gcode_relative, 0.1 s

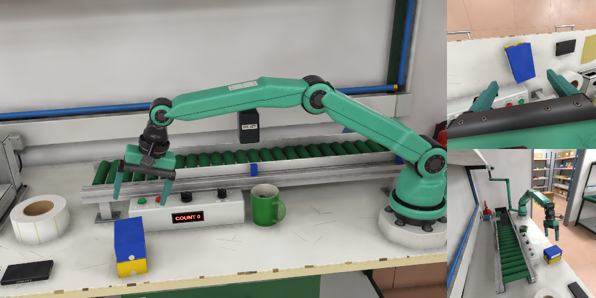R 488 507 183, 23 24 -94, 56 76 34, 101. Camera -244 1035 697, 60 -69 -42, -77 -64 -5

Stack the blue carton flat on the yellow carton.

M2
